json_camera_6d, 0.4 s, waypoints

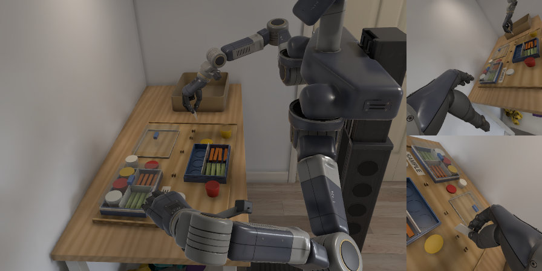R -41 -111 1374, 6 84 53, -97 18 -18, 0, tips 15 42 123, 25 53 125, 7 54 124, -10 40 58, -21 39 53. L -68 196 719, -16 60 78, 51 73 -46, 96, tips 15 12 123, 21 -106 124, 4 -106 125, -13 -107 122, -28 -104 102. Base. Camera 788, -6 -85 -52
{"right": {"position": [-0.041, -0.111, 1.374], "rotation": [0.251, 0.503, -0.827, -0.966, 0.182, -0.182], "gripper": 0.000, "thumb": [0.015, 0.042, 0.123], "index": [0.025, 0.053, 0.125], "middle": [0.007, 0.054, 0.124], "ring": [-0.010, 0.040, 0.058], "little": [-0.021, 0.039, 0.053]}, "left": {"position": [-0.068, 0.196, 0.719], "rotation": [0.848, -0.322, 0.420, 0.506, 0.728, -0.462], "gripper": 0.096, "thumb": [0.015, 0.012, 0.123], "index": [0.021, -0.106, 0.124], "middle": [0.004, -0.106, 0.125], "ring": [-0.013, -0.107, 0.122], "little": [-0.028, -0.104, 0.102]}, "base": [0.000, 0.000, 0.000]}

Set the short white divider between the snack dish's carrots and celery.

{"right": {"position": [-0.020, -0.103, 1.318], "rotation": [0.515, 0.423, -0.745, -0.855, 0.316, -0.411], "gripper": 0.000, "thumb": [0.021, 0.080, 0.099], "index": [0.018, 0.031, 0.114], "middle": [0.004, 0.034, 0.113], "ring": [-0.011, 0.042, 0.056], "little": [-0.021, 0.041, 0.052]}, "left": {"position": [-0.069, 0.197, 0.718], "rotation": [0.848, -0.323, 0.420, 0.506, 0.729, -0.462], "gripper": 0.096, "thumb": [0.015, 0.012, 0.123], "index": [0.021, -0.106, 0.124], "middle": [0.004, -0.106, 0.125], "ring": [-0.013, -0.107, 0.122], "little": [-0.028, -0.104, 0.102]}, "base": [0.000, 0.000, 0.000]}
